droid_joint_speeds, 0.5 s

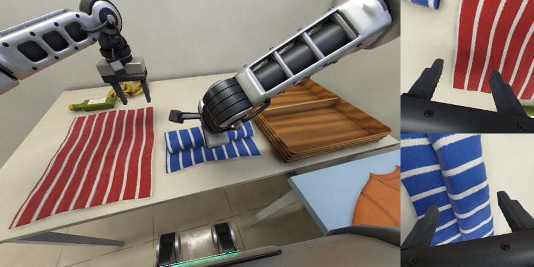R joints 119 25 -120 132 -113 66 17, 390 -71 81, 50 4 -87, 86 8 50, 82. L joints 92 27 -80 76 -91 101 50, 524 141 132, 0 0 -100, -1 100 0, 66. Torso joints 320. Base. Head -9 49. Camera 117 -12 390, 65 -10 -75, -15 -99 0

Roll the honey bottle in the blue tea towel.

[-0.09, 0.02, 0.11, -0.52, 0.84, -0.03, -0.83, 0.16, 0.00, 0.00, 0.00, 0.00, 0.00, 0.00, 0.00, 0.40, 0.000, 0.000, 0.000, 0.000, 0.00, 0.00]
